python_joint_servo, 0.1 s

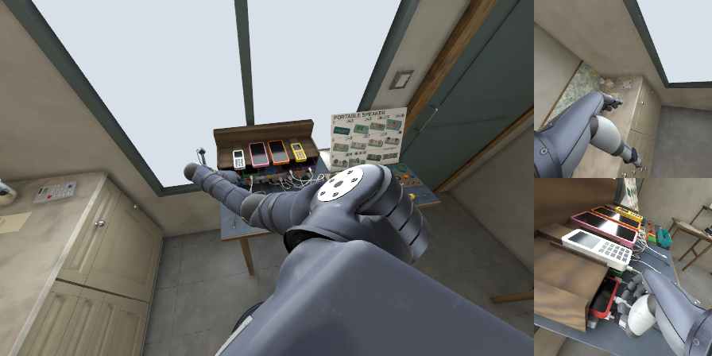R joints 37 6 -4 48 -33 -101 139, 565 -394 77, 20 -26 -94, -71 -70 4, 1, tips 18 35 106, 18 57 109, 7 45 63, -10 43 56, -22 42 51. L joints 84 15 -50 88 45 -108 51, 607 61 520, 0 0 -100, -100 0 0, 96, tips 15 12 123, 21 -106 124, 4 -106 125, -13 -107 122, -28 -104 102. Torso joints 909. Base. Head -53 50. Camera 97 -61 757, 39 -51 -76, -79 -61 0
right.servo_j([0.643, 0.098, -0.077, 0.844, -0.574, -1.768, 2.418])
right.gripper.move(0.001)
right.move_thumb(0.018, 0.035, 0.106)
right.move_index(0.018, 0.057, 0.109)
right.move_middle(0.007, 0.045, 0.063)
right.move_ring(-0.010, 0.043, 0.056)
right.move_little(-0.022, 0.042, 0.051)
left.servo_j([1.466, 0.267, -0.880, 1.540, 0.794, -1.884, 0.883])
left.gripper.move(0.096)
left.move_thumb(0.015, 0.012, 0.123)
left.move_index(0.021, -0.106, 0.124)
left.move_middle(0.004, -0.106, 0.125)
left.move_ring(-0.013, -0.107, 0.122)
left.move_little(-0.028, -0.104, 0.102)
torso.move(0.909)
base.move(0.000, 0.000, 0.000)
head.move(-0.917, 0.868)

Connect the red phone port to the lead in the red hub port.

right.servo_j([0.667, 0.100, -0.069, 0.804, -0.574, -1.761, 2.432])
right.move_thumb(0.022, 0.060, 0.089)
right.move_index(0.024, 0.034, 0.091)
right.move_middle(0.007, 0.045, 0.062)
right.move_ring(-0.010, 0.043, 0.055)
right.move_little(-0.021, 0.041, 0.051)
left.servo_j([1.467, 0.263, -0.882, 1.535, 0.792, -1.882, 0.882])
